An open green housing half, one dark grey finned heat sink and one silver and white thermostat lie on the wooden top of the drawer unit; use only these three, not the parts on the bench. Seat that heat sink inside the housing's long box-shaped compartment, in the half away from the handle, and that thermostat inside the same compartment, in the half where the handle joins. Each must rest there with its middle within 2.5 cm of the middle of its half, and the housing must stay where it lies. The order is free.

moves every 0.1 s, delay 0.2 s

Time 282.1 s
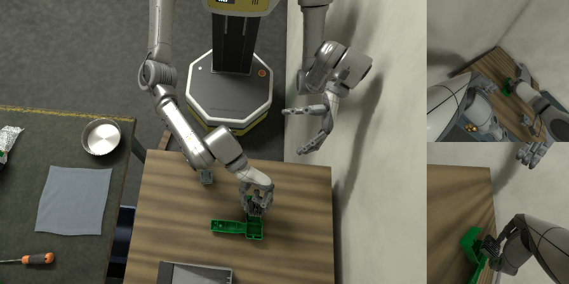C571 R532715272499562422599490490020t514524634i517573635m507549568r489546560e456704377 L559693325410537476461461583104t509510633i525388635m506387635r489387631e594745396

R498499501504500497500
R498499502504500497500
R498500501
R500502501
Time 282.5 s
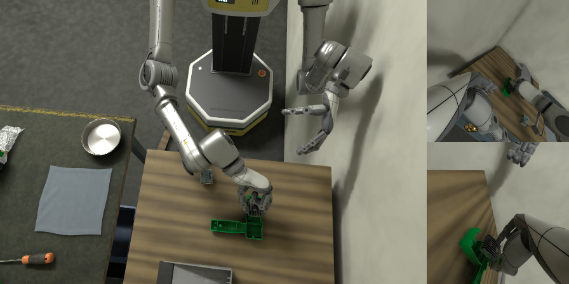C571 R532715272502568426598485490020t514524634i517573635m507549568r489546560e457703376 L559693325410537476461461583104t509510633i525388635m506387635r489387631e594745396

R501505502
R500508502
R500509502
R500508501
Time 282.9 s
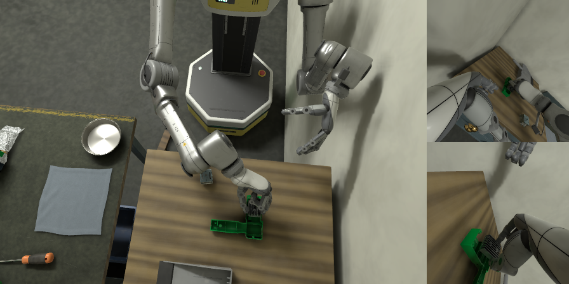C571 R532717272503569427598484489020t514524634i517573635m507549568r489546560e457704377 L559693325410537476461461583104t509510633i525388635m506387635r489387631e594745396

R501507501500500501500
R501505501500500503500
R502504502500500506500
R503503502501500507500
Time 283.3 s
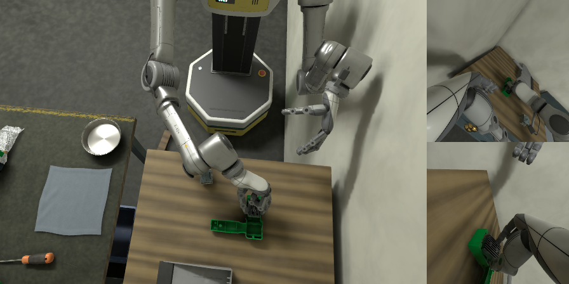C571 R533721272502569428598486489020t514524634i517573635m507549568r489546560e458705377 L559693325410537476461461583104t509510633i525388635m506387635r489387631e594745396

R502501502501500505500
hold
hold
hold
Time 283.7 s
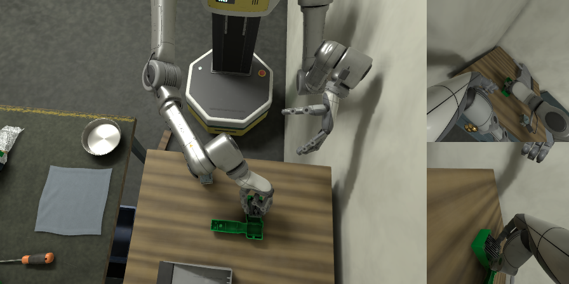C571 R534723272497570428599493489020t514524634i517573635m507549568r489546560e460703376 L559693325410537476461461583104t509510633i525388635m506387635r489387631e594745396

R499499501
Rt503519496i502482495
Rt501509499i501491498
Rt500499500i501500500
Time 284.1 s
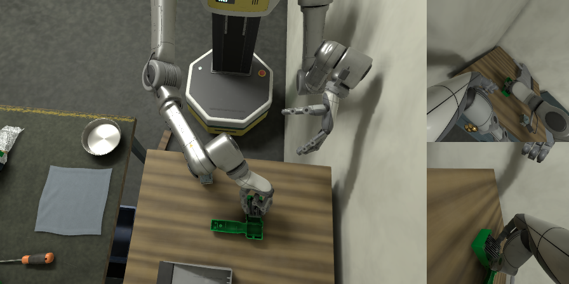C571 R533723272497570428599493489020t514524634i517573635m507549568r489546560e460703376 L559693325410537476461461583104t509510633i525388635m506387635r489387631e594745396

Ri500501500
Ri500501500
Rt500500499i500501500
Rt500499500i500501500
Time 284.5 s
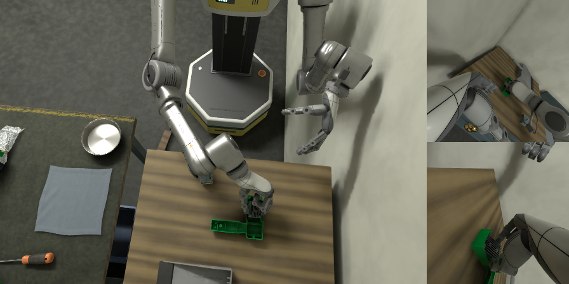C571 R533723272497570428599493489023t514522634i517574635m507549568r489546560e460703376 L559693325410537476461461583104t509510633i525388635m506387635r489387631e594745396

Rt499495500i500506500m500500501r500499501
Rt499493501i500510500m500499506r500498505
Rt499495500i500508500r500498508
Rt500498500m500500506r500498508
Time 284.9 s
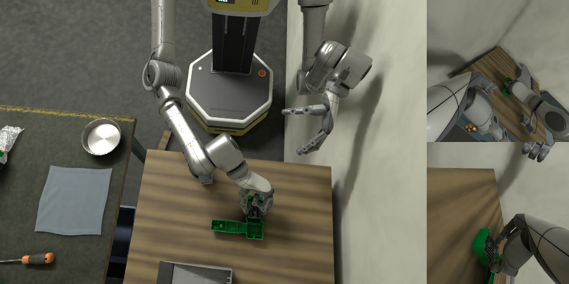C571 R533723272497570428599493489027t514520634i517578636m507549568r489546561e460703376 L559693325410537476461461583104t509510633i525388635m506387635r489387631e594745396

Rt500501500m500500506r500499506
Rm500500506
R499498502m500499504r500500502
R499497502m500499502
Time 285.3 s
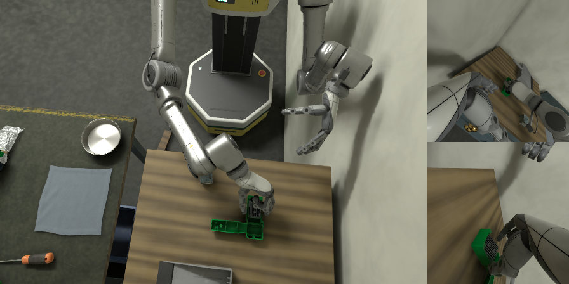C571 R533723272497570428599493489033t513517634i517584636m507548577r489543570e460703376 L559693325410537476461461583104t509510633i525388635m506387635r489387631e594745396

R499493502
R499486503
R499477506
R497469510
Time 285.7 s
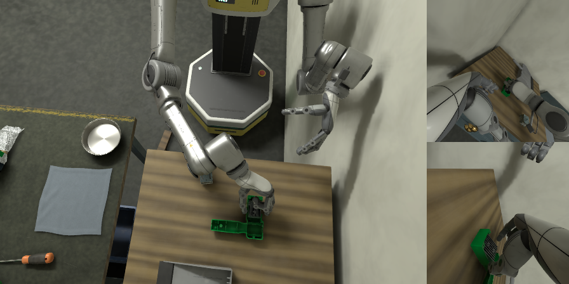C571 R533721272497570428599493489032t513517634i517584636m507547580r489543571e459702375 L559693325410537476461461583104t509510633i525388635m506387635r489387631e594745396

R489471517500498500500
R477480526500497500500
R466491532500496500500
R461499534500495500500
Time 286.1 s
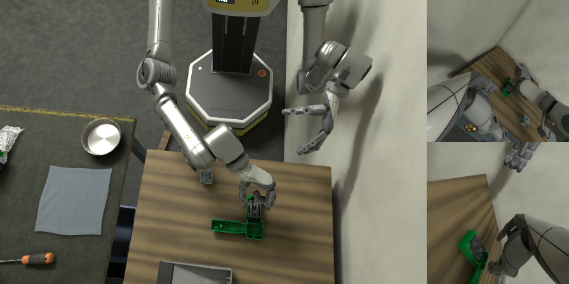C571 R531710277498569428599494491032t513517634i517584636m507547580r489543571e450700376 L559693325410537476462461584104t509510633i525388635m506387635r489387631e594745396

R461504534501495500500
R462505534501495501500
R462505534501495501500
R462505534501495501500
